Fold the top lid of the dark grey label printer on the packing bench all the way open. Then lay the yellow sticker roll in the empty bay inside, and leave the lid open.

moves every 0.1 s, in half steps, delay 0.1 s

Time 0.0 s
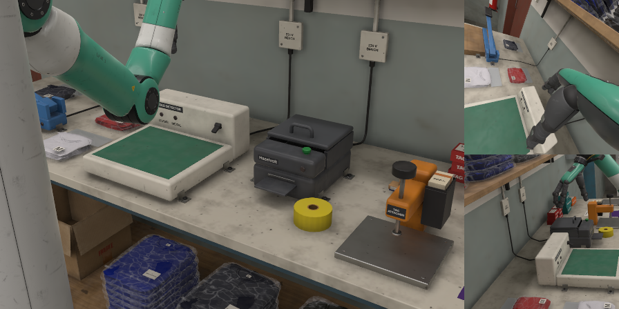C525 R457591626500600500483500598119t521486652i530630654m506630655

hold
R510502496500502500500t500506501i500494501m500494500
R524506488500508500500t500511501i500489501m500488500
R544510482500514500500t500511501i500488501m500488500
R563514474500518500500t500512500i500489500m500488500
R578518468500522500500t500512500i500489500m500488500
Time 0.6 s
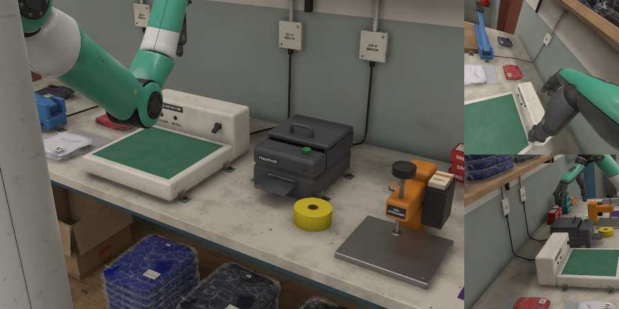C525 R464592623500600500490500600100t522498653i530617655m506619654

R586520465500526500500t500512500i500490500m500488500
R592520462500526500500t500513500i500489500m500488500
R592520461500526500500t500511500i500489500m500488500
R592520462499526497500t500510500i500489500m500488500
R589522463499526497500t500509500i500489500m500488500
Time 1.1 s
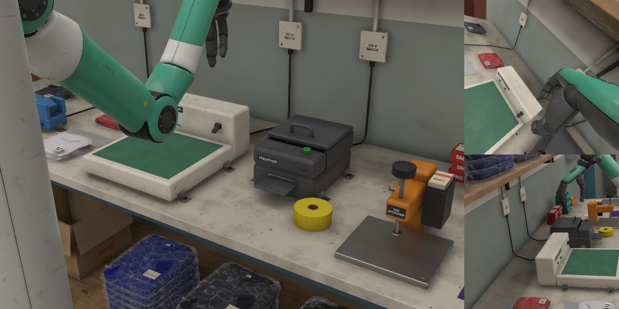C525 R491599611500600500517500599061t522517653i530599655m506598655

R590524462500526500500t500509500i500488500m500488500
R590524462500526500500t500509500i500494500m500495500
R591524464499526497500t500503500m500499500
R589528463499524497500t500504499i500494499m500497499
R587532463501522498500t500501500i500497500m500498500
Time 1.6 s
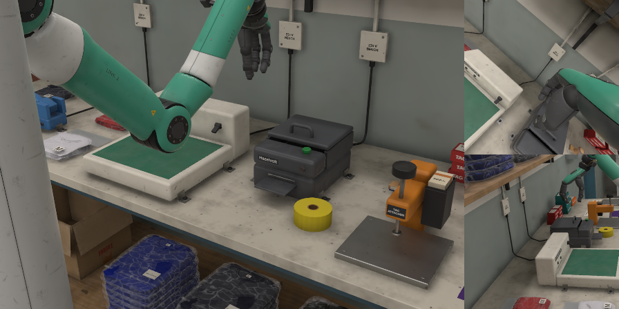C525 R514605602499600500539500592042t522527653i530589655m506589655

R586538465501522498500t500502500m500499500
R581544467498520499500t501509499i500495499m500498500
R571548471498516499500t500502500i500501500m500499500
R556544476501512498500i500501500
R542534483501508498500m500501500
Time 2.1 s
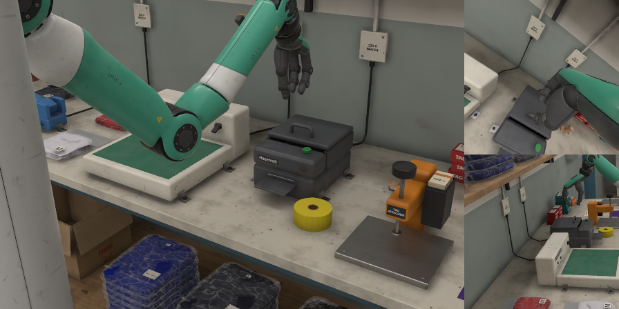C525 R536617592499600499555501584032t522532653i530584654m506586654

R528522490501504498500
R518514494501504498500
R508508497
hold
hold
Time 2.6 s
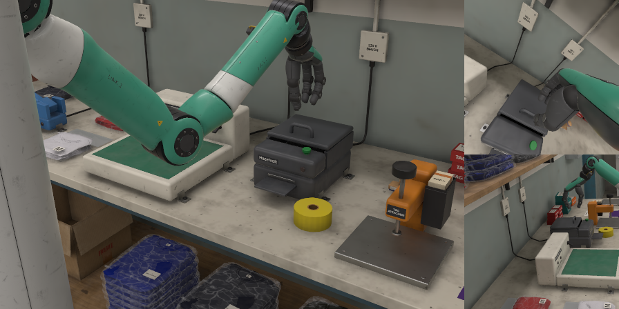C525 R542621590500600500558500581036t522530653i530586655m506586654

hold
hold
R497522503t500503500i500496500m500497500
R494546508500498500500t500505500i500495500m500495500
R494562508i500495500
R496566505t500504500i500495500m500495500
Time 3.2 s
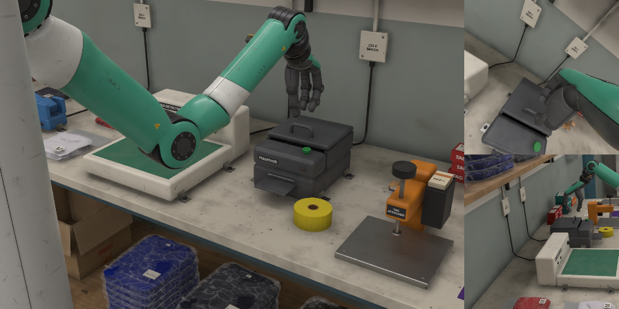C525 R541628591500600500557500582029t522533653i530582655m506583654

R497556501t500503500i500495500m500495500
R500538500t500503500i500495500m500495500
R500518500t500504500i500494500m500495500
Rt500504500i500494500m500495500
Rt499504500i500494500m500495500
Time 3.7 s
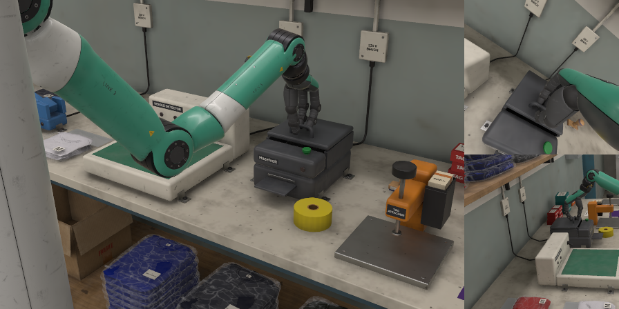C525 R541639591500600500557500582016t522538653i530574655m506576654

Rt499504500i500494500m500495500
Rt500504500i500499500m500495500
Rt500504500m500499500
Rt500505500i500500499
Rt500505500m500501499
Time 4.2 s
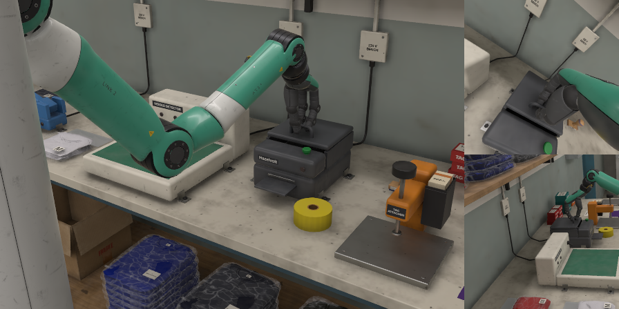C525 R541639591500600500557500582007t521544653i530571655m506571655

Rt500500499i500497499m500498499
Rt500504499i500494499m500496499
Rt501508497i500492497m500495498
Rt501511497i500491497m500495498
R500494500
R502486501
R504472506
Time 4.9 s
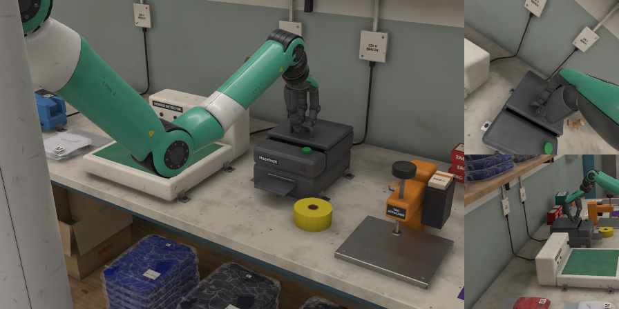C525 R541639591500600500557500582003t522547653i530570655m506571654

R508460512i499491497
R512450518
R516444524
R521444528
R522450531
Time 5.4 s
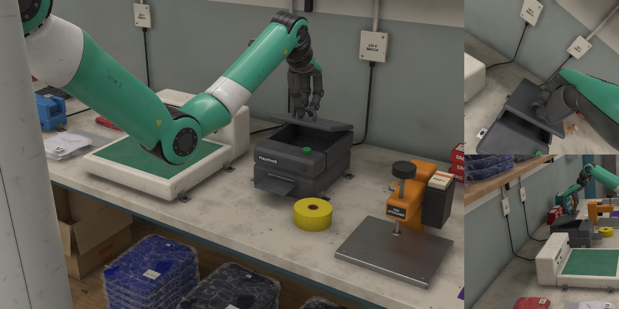C525 R544628595500600500557500582002t522547653i530569654m506570654

R522456531
R520464530
R516472524
R511478515
R507484509
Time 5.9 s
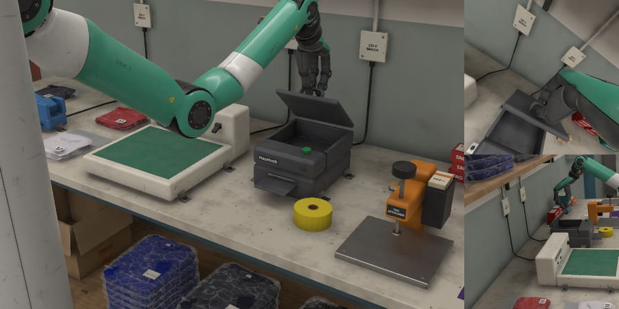C525 R549619603499600499557501582001t522549652i530569655m506570654

hold
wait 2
R500494500t500504499i500495499m500498499
Rt500499500i500499500m500499500
Ri500501500m500501500
R500492500t500498500i500501500m500502500
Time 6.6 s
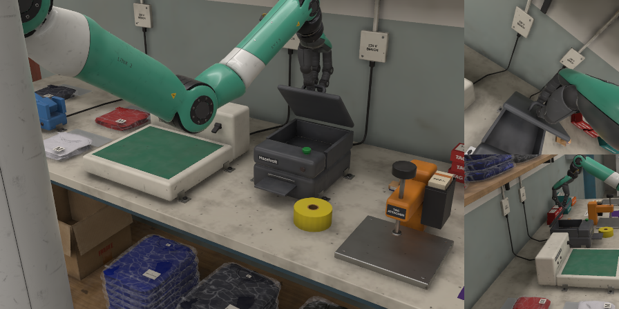C525 R550618605500600500557500582002t522548653i530570655m505571655

R502478501501500498500t500498500i500502499m500503499
R500464500503500497500t500498499i500502499m500503499
R493454491511500494500t500492500i500509499m500508500
R484458476517500490500t500485500i500514499m500512500
R467476449521500485500t500481501i500517500m500514500
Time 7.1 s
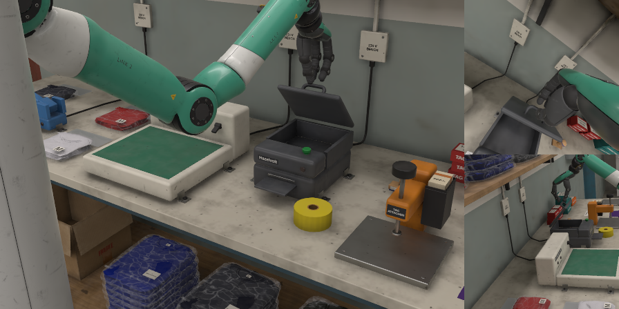C525 R550609604504600506557493582016t522541652i530577655m505578654

R449500425524500484500t500481500i500517500m500515500
R439520412525500482500t500481500i500517500m500516500
R437532411524500484500t500481500i500517500m500517500
R443546418523500486500t500481500i500517500m500519500
R452556428521500487500t500484500i500516500m500520500
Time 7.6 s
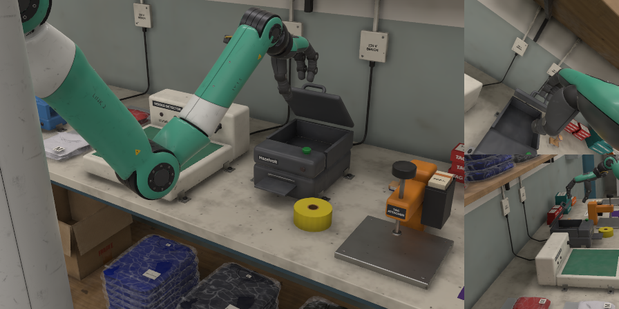C525 R536611584521593529554464576071t521512653i530604654m505603654

R469568455515500491500t500482500i500518500m500520500
R488574482509498495500t500488501i500515500m500516500
R513564516t500491500
R530542543t500495499
R533504551500500500500
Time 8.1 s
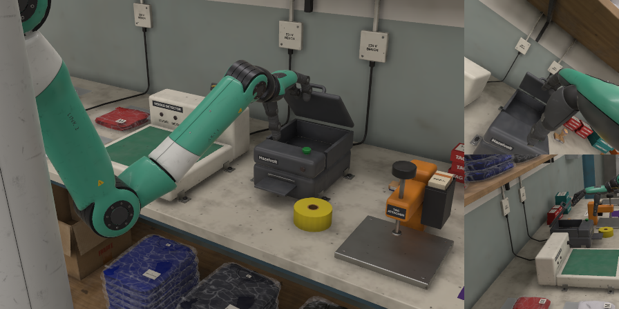C525 R534628581526588538550453573117t521490653i530627654m505627655

R532466548
R536454554m501501500
R541456563
R544464566
R543474563m500501499
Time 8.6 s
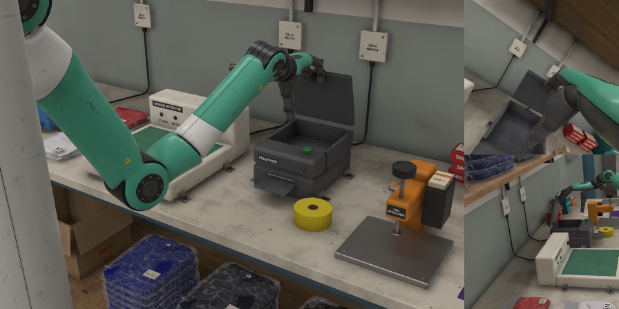C525 R545618597526589538550453573119t521488652i530627654m506627655

R538486555
R531494545
R521498533i500502499
R513500521
R505500509
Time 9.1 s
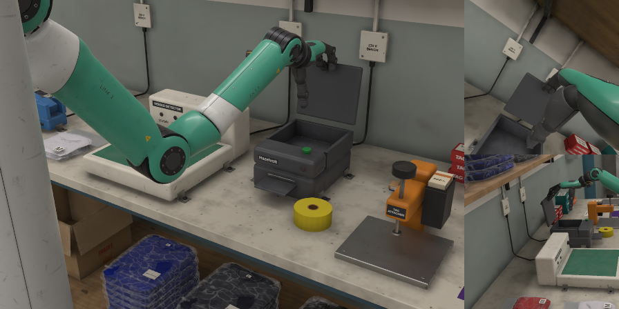C525 R552616607526589538550453573118t521488652i530625655m506628654

R501500503m500500501
hold
hold
R507504483497504503500m500502500
R511506463493508506500m500503500
R509512443492510510500i500504499m500501500
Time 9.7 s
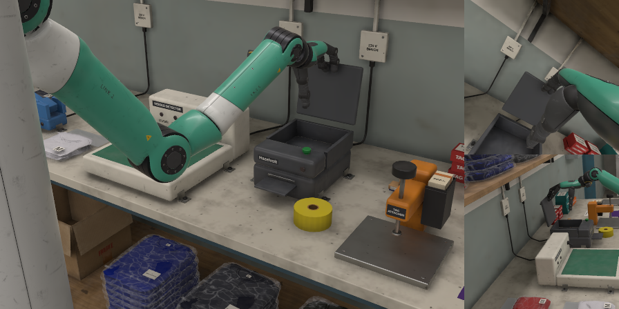C525 R553617605526589537553455572117t521488652i530623656m506628655

R505520426491512511500
R497526414488514512500i500504499
R486532410488514512500
R483536406486514512500
R481536405486514512500
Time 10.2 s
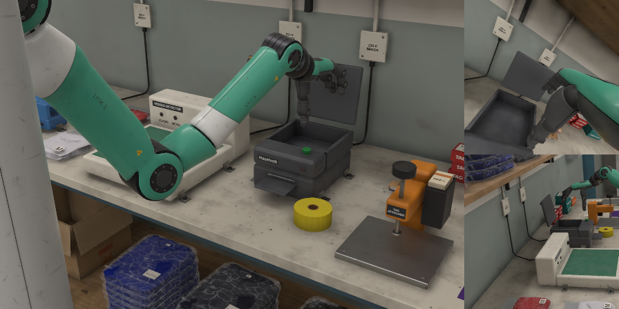C525 R552624583520594526565467568119t521488652i530627654m506628655

R480536407488514512500
R481540410488514512500
R483544411486514514500
R483548411486514514500
R483556417486514512500
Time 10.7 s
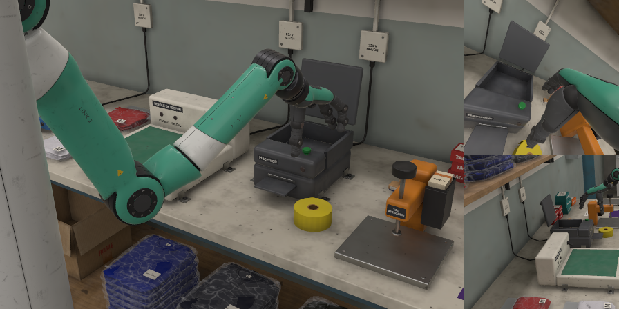C525 R546635557512598513577482561119t521488652i530627654m506628655

R486564425486514512500
R491576444488514512500
R493582465489512511500
R497568481491508507500
R499550491493506506500
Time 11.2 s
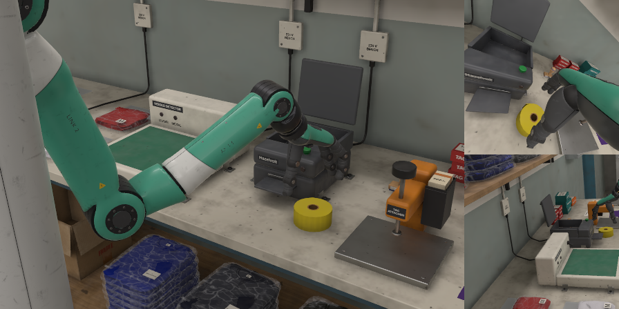C525 R542655541502600502585497552119t521488652i530627654m506628655

R500534496
R499520497499502502500
hold
R500502500
hold
